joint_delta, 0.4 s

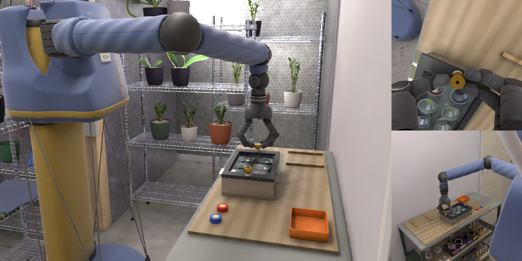R joints 93 27 -102 93 -79 1 140, 800 -95 109, 1 -1 -100, 96 28 0, 24, tips 0 -24 158, 15 22 160, -15 22 160. Torso joints 752. Base. Camera 871 -1510 551, -21 94 -26, 98 22 -1

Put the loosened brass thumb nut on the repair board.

R499499493498508500486480t500510495i500493497m500492497 T507 B500500500
